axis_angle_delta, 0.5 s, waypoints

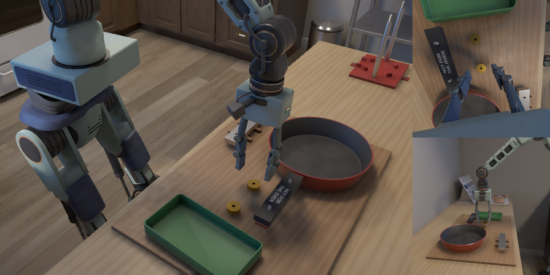R 569 -105 81, -1 -5 -100, -100 8 0, 56. Camera 763 -743 642, -35 72 -60, 90 45 1

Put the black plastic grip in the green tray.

position: 2.7 -0.9 6.0; rotation: -0.99 0.13 -0.07 27.8; gripper: 5.6
